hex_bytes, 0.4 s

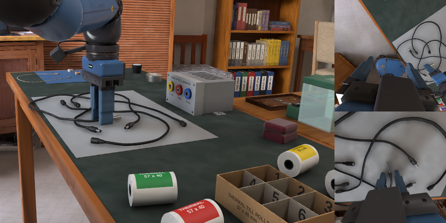R -127 239 791, 0 100 0, 56 0 -83, 26. L -347 71 949, 0 100 0, 95 0 -30, 94. Camera 251, 1 27 96, 100 -4 0

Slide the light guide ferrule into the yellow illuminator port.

8007FF804800800800FED800800800800800800000
